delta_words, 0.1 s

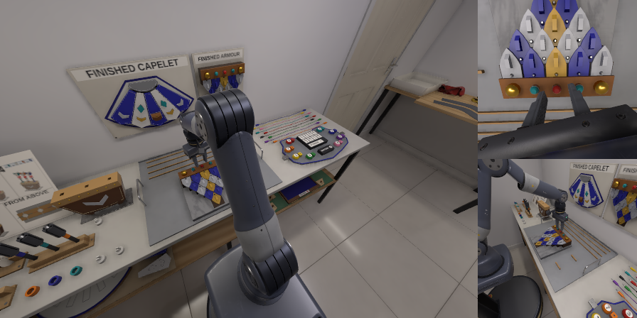R -181 557 520, 0 100 -1, -73 -1 -69, 39. Base. Camera 675, 0 72 70, 100 0 0

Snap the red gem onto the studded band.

R right 12 up 38 near 28 cw 5 open 36 B500500500
